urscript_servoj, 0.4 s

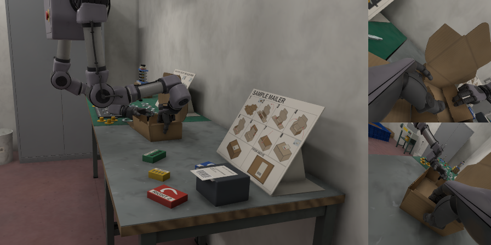R joints -1 -3 103 43 -98 -82, 367 -117 50, 1 15 -99, 0 99 15, 19, tips 15 34 123, 22 68 125, 5 68 125, -12 43 56, -28 40 51. L joints -15 12 90 104 -51 -12, 367 108 68, 1 -99 -10, -100 -2 9, 40, tips 24 -6 124, 23 -79 126, 5 -43 73, -11 -40 64, -27 -38 59. Torso joints 581. Base. Camera -214 -1432 420, 45 86 -23, 89 -46 3
servoj([-0.0218, -0.0506, 1.7922, 0.7546, -1.7130, -1.4381]) # right
rq_move(206) # right
set_thumb([0.015, 0.034, 0.123]) # right
set_index([0.022, 0.068, 0.125]) # right
set_middle([0.005, 0.068, 0.125]) # right
set_ring([-0.012, 0.043, 0.056]) # right
set_little([-0.028, 0.040, 0.051]) # right
servoj([-0.2601, 0.2091, 1.5741, 1.8065, -0.8939, -0.2035]) # left
rq_move(148) # left
set_thumb([0.024, -0.006, 0.124]) # left
set_index([0.023, -0.079, 0.126]) # left
set_middle([0.005, -0.043, 0.073]) # left
set_ring([-0.011, -0.040, 0.064]) # left
set_little([-0.027, -0.038, 0.059]) # left
set_torso([0.581])
set_base([0.000, 0.000, 0.0000])

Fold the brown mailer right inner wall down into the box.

servoj([-0.0202, -0.0959, 1.7827, 0.6387, -1.7250, -1.4599]) # right
rq_move(243) # right
set_thumb([0.016, 0.044, 0.120]) # right
set_index([0.021, 0.061, 0.123]) # right
set_middle([0.005, 0.063, 0.123]) # right
servoj([-0.2552, 0.2064, 1.5486, 1.8001, -0.9005, -0.2037]) # left
rq_move(129) # left
set_thumb([0.015, -0.004, 0.124]) # left
set_index([0.024, -0.090, 0.125]) # left
set_torso([0.580])
